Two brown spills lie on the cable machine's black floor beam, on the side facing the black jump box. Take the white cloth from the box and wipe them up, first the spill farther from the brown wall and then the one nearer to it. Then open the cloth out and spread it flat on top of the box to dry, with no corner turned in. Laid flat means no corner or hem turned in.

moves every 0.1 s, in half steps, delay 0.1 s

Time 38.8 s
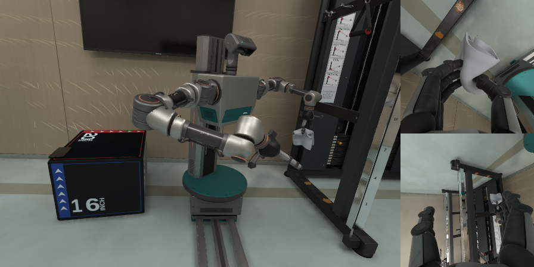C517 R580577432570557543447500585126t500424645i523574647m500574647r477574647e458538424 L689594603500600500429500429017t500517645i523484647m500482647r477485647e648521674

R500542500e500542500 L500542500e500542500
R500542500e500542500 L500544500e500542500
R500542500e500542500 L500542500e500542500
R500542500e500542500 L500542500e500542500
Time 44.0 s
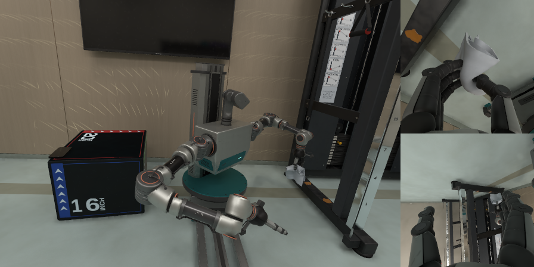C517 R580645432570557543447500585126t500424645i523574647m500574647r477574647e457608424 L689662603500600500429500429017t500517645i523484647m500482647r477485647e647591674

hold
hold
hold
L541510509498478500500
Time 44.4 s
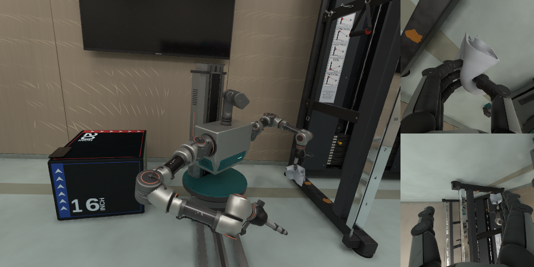C517 R580645432570557543447500585126t500424645i523574647m500574647r477574647e457608424 L689662603500600500429500429017t500517645i523484647m500482647r477485647e647591674

L583522521496454501500
L595526524496446501500
L595524524496446499500
L595526524496446499500
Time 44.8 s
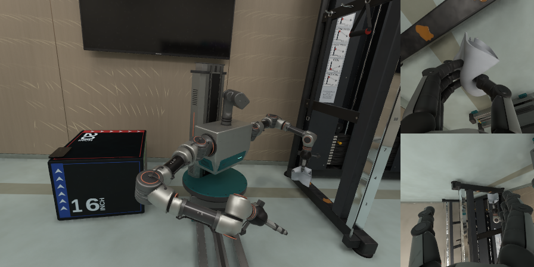C517 R580645432570557543447500585126t500424645i523574647m500574647r477574647e457608424 L709667608500600496461497408017t500517645i523485647m500482647r477485647e653593670

L595526524496446501500
L590528519498450501500
L583536513498458500500
L572546500499470498500
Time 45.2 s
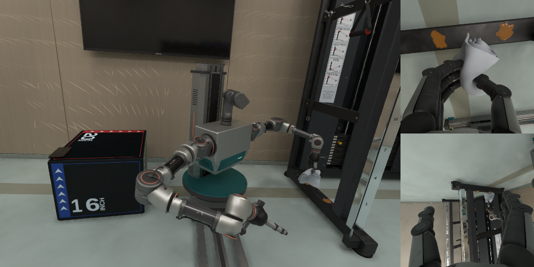C517 R580645432570557543447500585126t500424645i523574647m500574647r477574647e458608424 L728674612499600494497494400017t500517645i523485647m500482647r477485647e662598661

L558554487500480498500
L543560473500490498500
L531562464499496498500
L523556454497498497500
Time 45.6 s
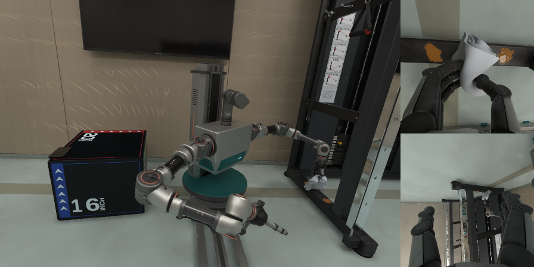C517 R580645432570557543447500585126t500424645i523574647m500574647r477574647e458608424 L739687607500600493506493400017t500517645i523485647m500482647r477485647e670606651

L515550444494500499500
L508546438492500498500e516520465
L504540437490500498500
L503532441488500497500m500502500
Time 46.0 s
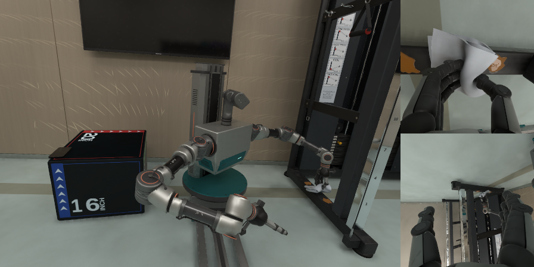C517 R580645432570557543447500585126t500424645i523574647m500574647r477574647e458608424 L741698594500599487506487401017t500517645i523485647m500482647r477485647e674612642

L502530445488500497500
L503526449490500498500
L504522456492500498500
L502512474
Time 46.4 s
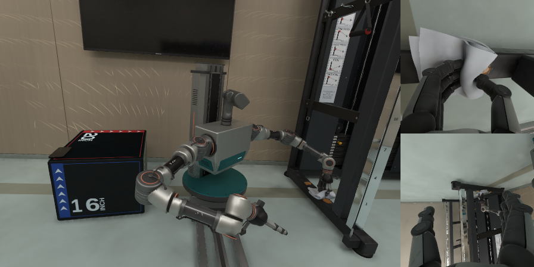C517 R580645432570557543447500585126t500424645i523574647m500574647r477574647e458608424 L742703582501598480506480402016t500517645i523485647m500483647r477485647e676616636

L500504490
hold
hold
hold
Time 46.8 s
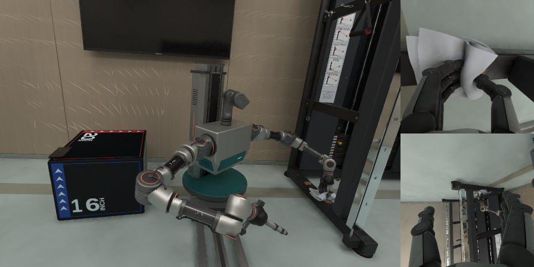C517 R580645432570557543447500585126t500424645i523574647m500574647r477574647e458608424 L742704581502598480506480402016t500517645i523485647m500483647r477485647e676616636

L497502470
L496504439
L494504429
L494502435
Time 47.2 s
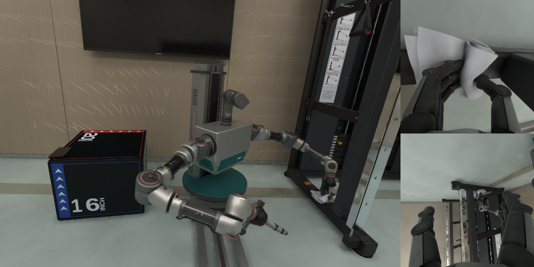C517 R580645432570557543447500585126t500424645i523574647m500574647r477574647e457608424 L741704570502598480506480402016t500517645i523485647m500483647r477485647e678618630

L498504456
L502504484
L507502524
L512502554
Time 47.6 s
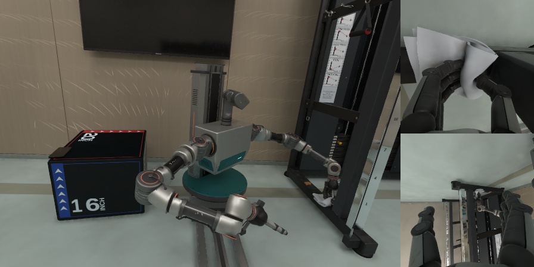C517 R580645432570557543447500585126t500424645i523574647m500574647r477574647e457608424 L742704567502598480506480402016t500517645i523486647m500483647r477486647e679619627

L515502569
L514504565
L512502529
L508502485
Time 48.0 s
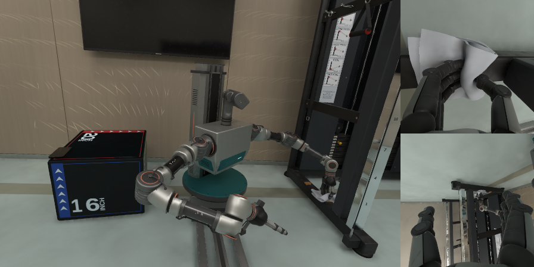C517 R580645432570557543447500585126t500424645i523574647m500574647r477574647e457608424 L744704578502598479506479402016t500517645i523486647m500483647r477486647e678618632

L506504454
L504504437
L502502437
L501502453
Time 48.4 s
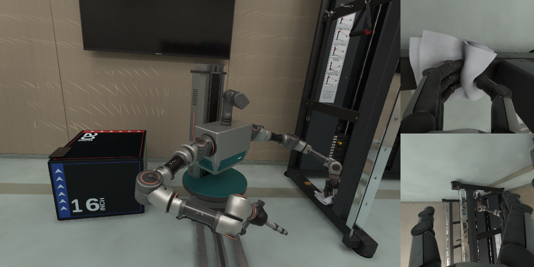C517 R580645432570557543447500585126t500424645i523574647m500574647r477574647e458608424 L746704566502598480506479402016t500517645i523485647m500483647r477486647e680620623

L498502500
L493502548
L490502570
L490502571
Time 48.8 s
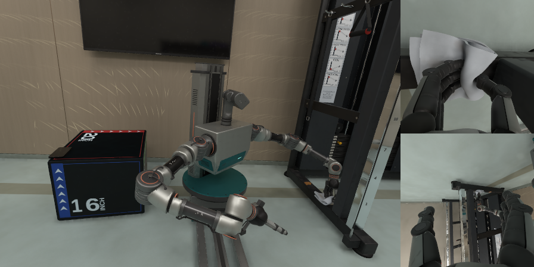C517 R580645432570557543447500585126t500424645i523574647m500574647r477574647e457608424 L744704573502598480506480402016t500517645i523486647m500483647r477486647e679619629

L489502573
L489502573500500502500
L489502573
L491502568
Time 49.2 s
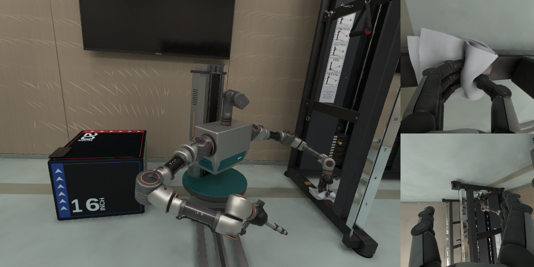C517 R580645432570557543447500585126t500424645i523574647m500574647r477574647e457608424 L742704588502598479506479402016t500517645i523486647m500483647r477486647e675616640

L494502542
L498502516
hold
hold
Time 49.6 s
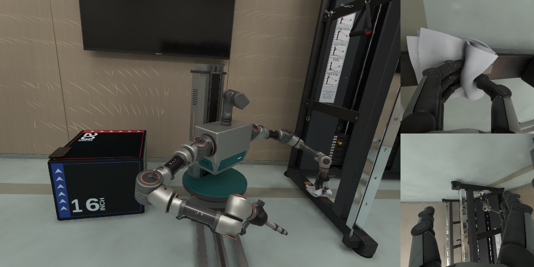C517 R580645432570557543447500585126t500424645i523574647m500574647r477574647e457608424 L741704593501598479506479402016t500517645i523486647m500483647r477486647e673615643

hold
L499504467
L501504434
L501502424
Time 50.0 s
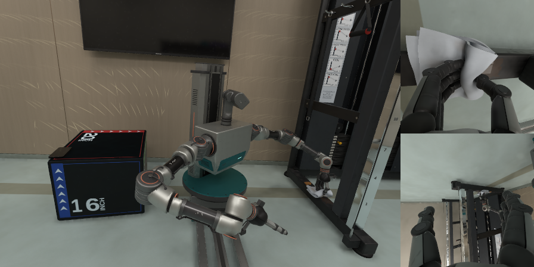C517 R580645432570557543447500585126t500424645i523574647m500574647r477574647e458608424 L741704586501598479506479402016t500517645i523486647m500483647r477486647e675616639

L503502425e519506453
L504502423
L504502423
L502504429
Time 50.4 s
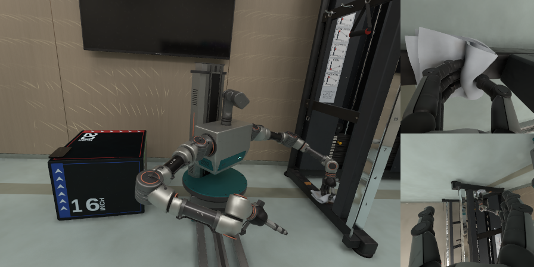C517 R580645432570557543447500585126t500424645i523574647m500574647r477574647e458608424 L742704570501598480506480402016t500517645i523485647m500483647r477486647e679618628

L501502443
L499502494
L501502549
L501502574
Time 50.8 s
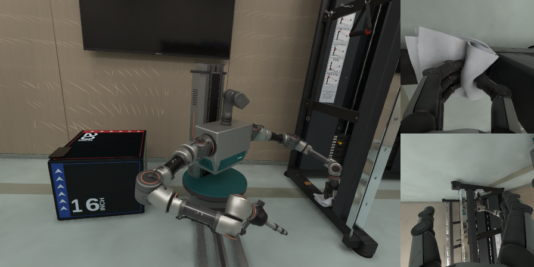C517 R580645432570557543447500585126t500424645i523574647m500574647r477574647e457608424 L742704568501598480506480402016t500517645i523486646m500483647r477486647e679619627

L501502576
L501502576
L500502578
L500502578
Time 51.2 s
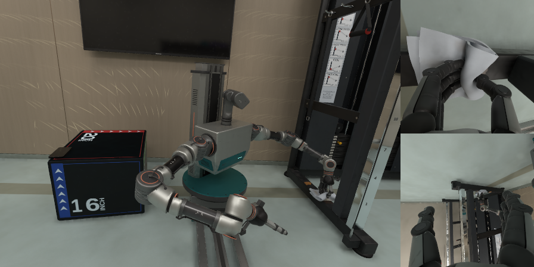C517 R580645432570557543447500585126t500424645i523574647m500574647r477574647e457608424 L742704585501598479506479402016t500517645i523486646m500483647r477486647e676616638

L500502572
L500502545
L500502516
hold
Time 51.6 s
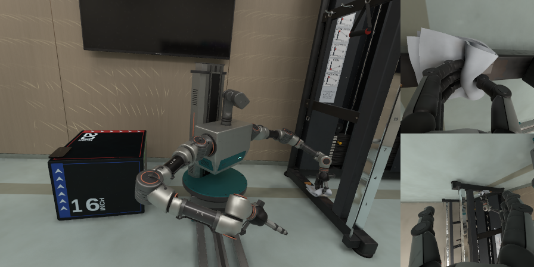C517 R580645432570557543447500585126t500424645i523574647m500574647r477574647e457608424 L742704595501598479506479402016t500517645i523486646m500484647r477486647e673615643

hold
hold
L497502540502500500500
L494502579504500499500
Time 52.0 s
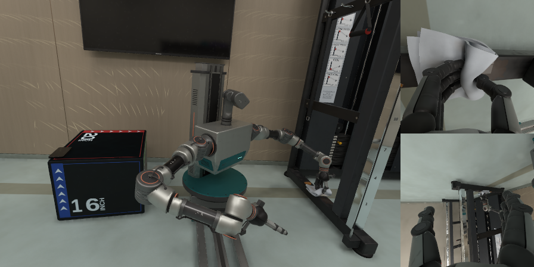C517 R580645432570557543447500585126t500424645i523574647m500574647r477574647e457608424 L742704598501598480506480402016t500517645i523486646m500484647r477486647e673614644

L491502590504500499500
L491502590504500501500
L493502591504500501500
L493502591506500501500
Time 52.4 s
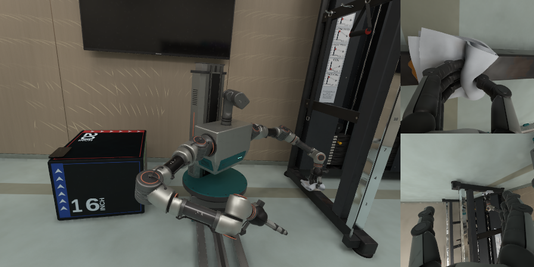C517 R580645432570557543447500585126t500424645i523574647m500574647r477574647e457608424 L740704618501599483506483402016t500517645i523486646m500484647r477486647e668610652

L493500591506500499500
L492502588504500499500
L493502574504500501500
L493502550504500501500
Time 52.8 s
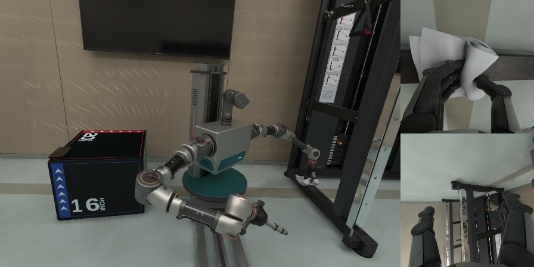C517 R580645432570557543447500585126t500424645i523574647m500574647r477574647e457608424 L738704636501599487506487401016t500517645i523486646m500483647r477486647e665607657

L493502496
L494500447
L495502425
L495502431
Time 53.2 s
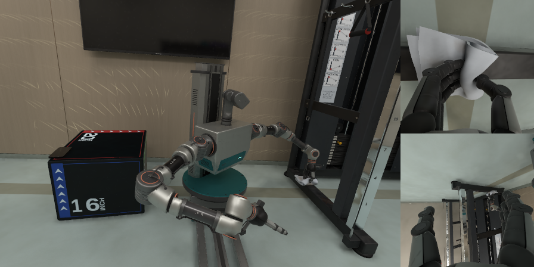C517 R580645432570557543447500585126t500424645i523574647m500574647r477574647e458608424 L737704629501599488506488401016t500517645i523485647m500483647r477485647e665607656

L502502476
L510502529
L513502558
L513502567
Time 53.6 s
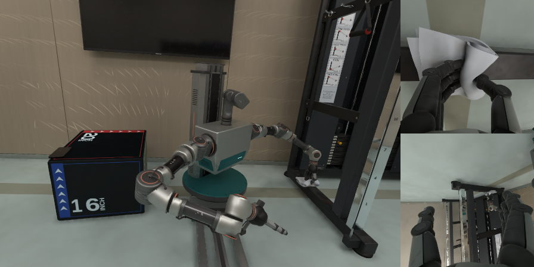C517 R580645432570557543447500585126t500424645i523574647m500574647r477574647e457607424 L738704631501599488506488401016t500517645i523485647m500483647r477486647e666608656

L515500553
L513502525
L509502479
L505502442
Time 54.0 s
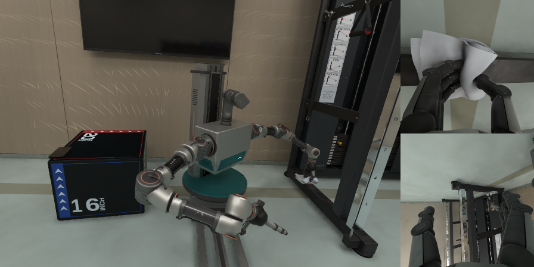C517 R580645432570557543447500585126t500424645i523574647m500574647r477574647e458608424 L741704636501599488506488401016t500517645i523485647m500483647r477486647e666609655

L505502425
L503502433
L493502484
L484502542
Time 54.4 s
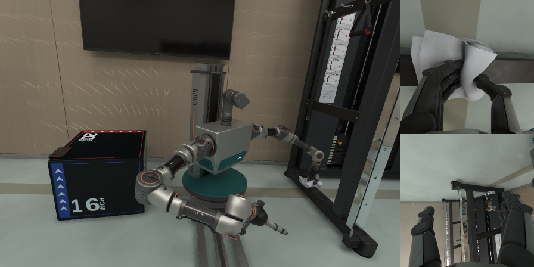C517 R580645432570557543447500585126t500424645i523574647m500574647r477574647e457608424 L741704625501599488506488401016t500517645i523485647m500483647r477486647e668610652

L482500570
L480502567
L485502538
L492502498
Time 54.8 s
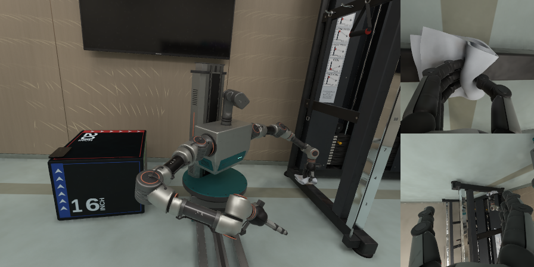C517 R580645432570557543447500585126t500424645i523574647m500574647r477574647e457607424 L737704637501599488506488401016t500517645i523485647m500483647r477486647e664606658

L502502457
L507502424
L509502410
L508502412
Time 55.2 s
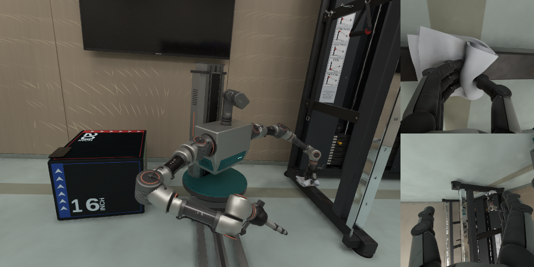C517 R580645432570557543447500585126t500424645i523574647m500574647r477574647e458608424 L738704624501599488506488401016t500517645i523485647m500483647r477485647e667609654

L509502410e523514464
L507502409
L509500410
L509502418
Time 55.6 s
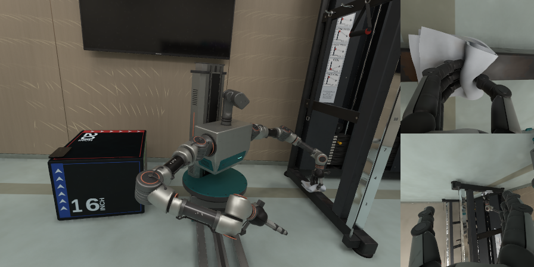C517 R580645432570557543447500585126t500424645i523574647m500574647r477574647e458608424 L740704603501599488506488401016t500517645i523485647m500483647r477485647e672613646

L505502450
hold
hold
hold
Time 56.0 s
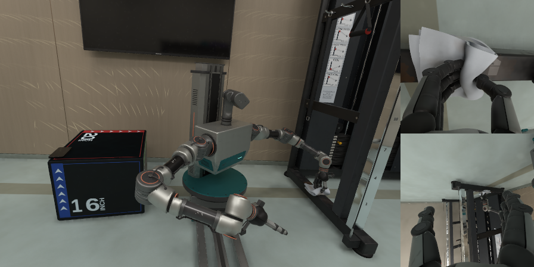C517 R580645432570557543447500585126t500424645i523574647m500574647r477574647e458608424 L740704597501599488506488401016t500517645i523485647m500483647r477485647e674614642

hold
hold
R504500499t500505500i500495500m500495500r500495500 L494472492502500500500
R509500498t500511500i500489500m500489500r500489500 L487442487
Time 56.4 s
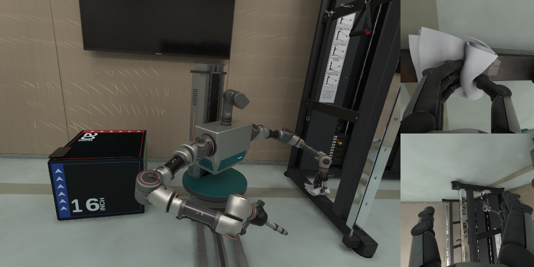C517 R580645432570557543447500585126t500425645i523573647m500573647r477573647e458608423 L740702596501599489506488401016t500517645i523485647m500483647r477485647e673613643

R511500496t500512500i500488500m500488500r500488500 L480426487506500499500
R513500497t500510499i500489499m500489499r500489499 L474422488510500500500
R513502497t500508499i500489499m500489499r500489499 L466418488510500502500
R511500496500498500500t500506500i500489500m500489500r500489500 L458418488510502502500
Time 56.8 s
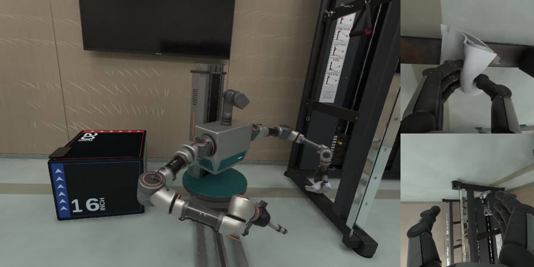C517 R583645431570557544447500585102t500438645i523558647m500558647r477558647e460609422 L734685594501600494506494400016t500517645i523485647m500483647r477485647e671606648

R511500496t500506500i500488500m500488500r500488500 L445420487510508502500
R511502498t500507500i500487500m500487500r500487500 L435422489508512502500
R511502498t500508500i500488500m500488500r500488500 L425426489506514501500
R511500496t500509499i500488500m500488500r500488500 L419430487503516503500
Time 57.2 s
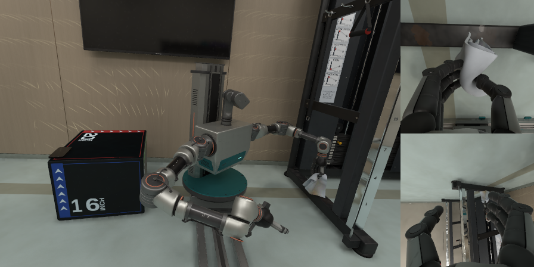C517 R585645430569557544446500584081t500445645i523544646m500544646r477544646e463609421 L720667591502600500498500400016t500516645i523485647m500483647r477485647e667600655

R511500496t500509499i500488500m500488500r500488500 L419434479501520504500
R511500496t500510500i500488500m500488500r500488500 L421440469499522504500
R511502498t500511500i500489500m500489500r500489500 L429448453500526502500
R511502498t500511500i500495500m500495500r500495500 L437454436501530502500
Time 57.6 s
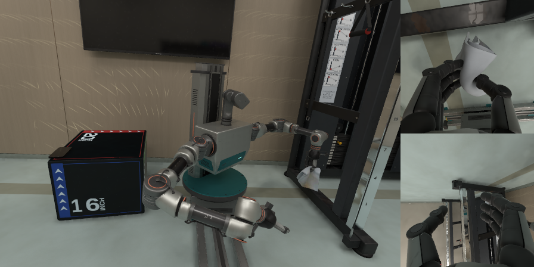C517 R588645430569557544446500584058t500455645i523531647m500531647r477531647e466610420 L703654584501600500482500402016t500516645i523485647m500483647r477485647e665598658

R511502496t500512500i500496500m500496500r500496500 L443462419501532502500
R511500496500498500500t500512500 L445468407500534502500
R511500496t500505500i500499500m500499500r500499500 L447470401500534502500e548508425
R511500496t500506499i500495499m500495499r500495499 L449468402500534502500e547504412
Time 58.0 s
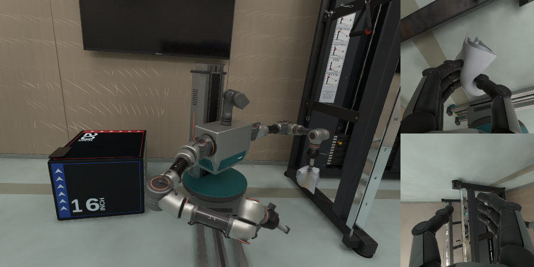C517 R590646429569557545445500584043t500466645i523527647m500527647r477527647e468610419 L690646564501600500457500410016t500516645i523485647m500483647r477485647e674600645

R511502496t500502500i500499500m500499500r500499500 L451468402500536502500e544504406
R511502496t500505500 L451472402500536502500e539500400
R511500496t500506499i500498500m500498500r500498500 L449470402500534502500
R511500498t500515496i500493498m500493498r500493498 L449468402500534500500
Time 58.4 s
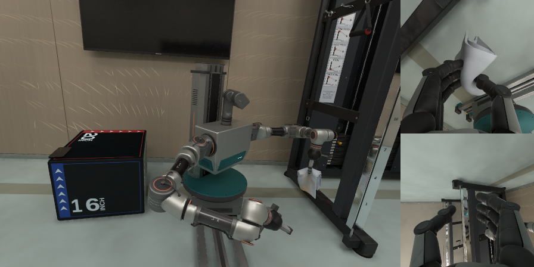C517 R593646428569557545445500584038t500470645i523525646m500525646r477525646e471611418 L679639542500600500435500424016t500516645i523485647m500483647r477485647e683601623

R511502498t500501500i500501500m500501500r500501500 L451470402500536500500e521484390
R511500496t500499501e504506499 L451470402500536500500e512468394
R511500496t500495502e513496495 L449470402500536502500e505456399
R511502496500498502500 L449470402498534501500e497458399
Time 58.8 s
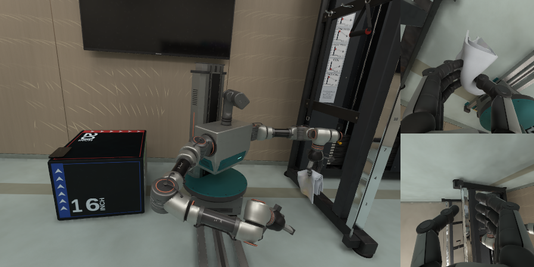C517 R595646428569557545445500584034t500473644i523525646m500525646r477525646e473611418 L668632520500600501416501445016t500516645i523485647m500483647r477485647e686594598

R511500496 L451470402498534500500e489460397
R511500498500500500500 L451468402498536500500e482454401
R511500498 L451468402498536500500e474460400
R511502496 L451470402498534500500e468476398
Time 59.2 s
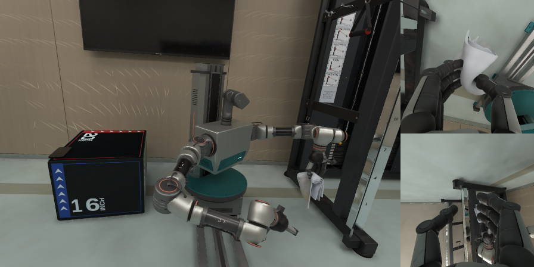C517 R598646427568557546444500583036t500472645i523526646m500526646r477526646e476611417 L657625498500600501405501470016t500516645i523485647m500483647r477485647e682585575

R511502496 L451470402498534501500e461478401
R511500496 L451470402498534500500
R511500496 L450470404498534500500
R511500498500498500500 L451470402498536500500
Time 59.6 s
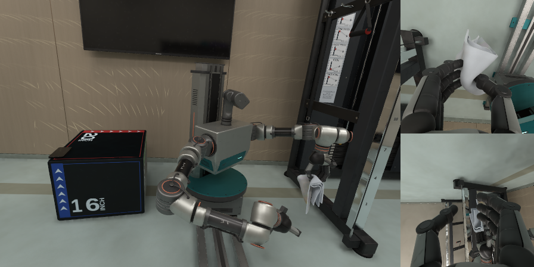C517 R600646426568557546444500583036t500472645i523526646m500526646r477526646e479612416 L646618476500600501400500496016t500516645i523485647m500483647r477485647e672580552

R511500498 L451470402498536500500
R511500496 L453472409498532500500
L471482446498520500500
L491494484
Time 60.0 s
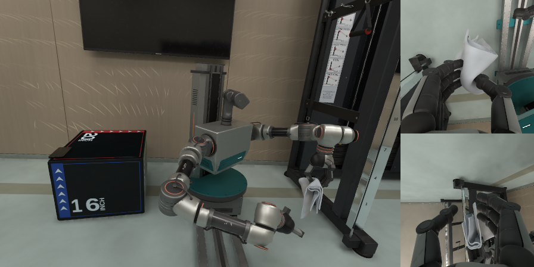C517 R602647426568557546444500583036t500472645i523526646m500526646r477526646e481612416 L637613458500600501402500519016t500516645i523485647m500483647r477485647e658575535

hold
hold
hold
hold
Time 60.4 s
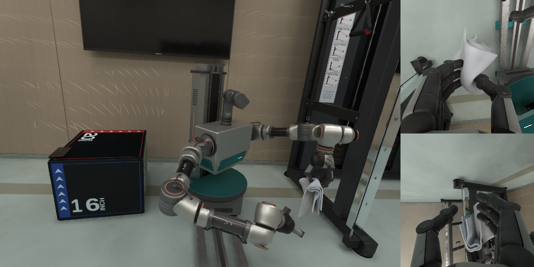C517 R602646426568557546444500583036t500472645i523526646m500526646r477526646e481612416 L637613458500600500402500519016t500516645i523485647m500483647r477485647e658576535

L500500498
hold
hold
hold
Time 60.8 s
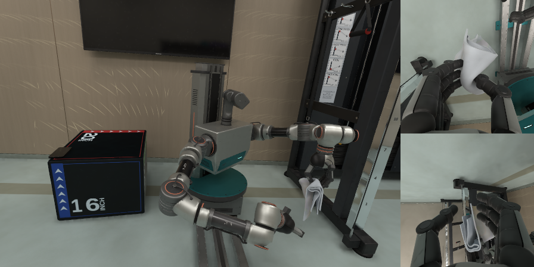C517 R602646426568557546444500583036t500472645i523526646m500526646r477526646e481612416 L637613458500600500402500519016t500516645i523485647m500483647r477485647e658576535

hold
hold
R500494500e500492500 L500494500e500492500
R500484500e500484500 L500484500e500484500
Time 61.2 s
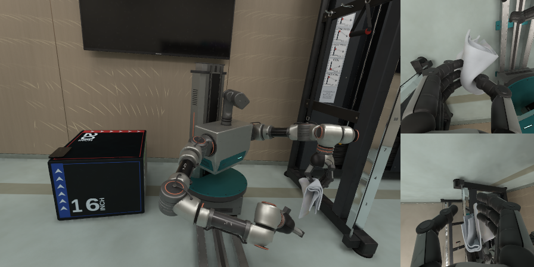C517 R602646426568557546444500583036t500472645i523526646m500526646r477526646e481611416 L637612458500600500402500519016t500516645i523485647m500483647r477485647e658575535

R500474500e500476500 L500474500e500476500
R500470500e500468500 L500468500e500468500
R500462500e500462500 L500460500e500462500
R500454500e500458500 L500454500e498456500
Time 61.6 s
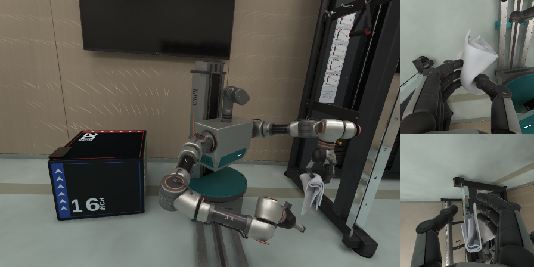C517 R602639426568557546444500583036t500472645i523526646m500526646r477526646e481605416 L637605458500600500402500519016t500516645i523485647m500483647r477485647e657568535

R500450500e500458500 L500452500e498454500
R500454500e500458500 L500452500e498456500
R500460500e500458500 L500458500e500460500
R500462500e500460500 L500462500e500460500
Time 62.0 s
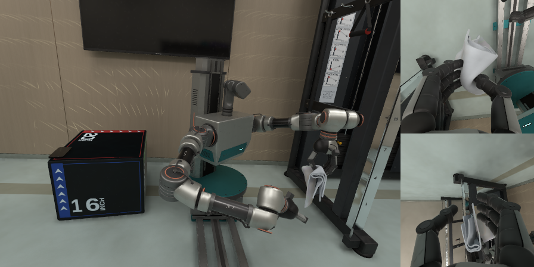C517 R602628426568557546444500583036t500472645i523526646m500526646r477526646e481595416 L637594458500600500402500519016t500516645i523485647m500483647r477485647e657558535

R500460500e500460500 L500460500e500460500
R500462500e500462500 L500462500e500462500
R500464500e500464500 L500464500e500464500
R500464500e500464500 L502464500e500464500
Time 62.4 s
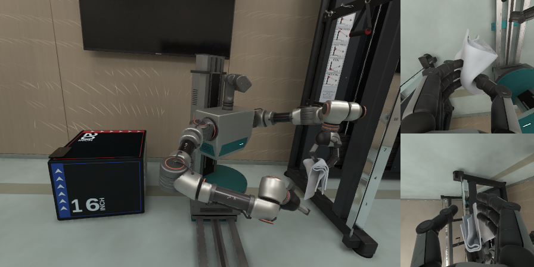C517 R602620426568557546444500583036t500472645i523526646m500526646r477526646e481586416 L637586458500600500402500519016t500516645i523485647m500483647r477485647e657550535

R500464500e500464500 L500464500e500464500
R500464500e500464500 L500464500e500464500
R500464500e500464500 L500462500e500464500
R500464500e500464500 L500462500e500462500
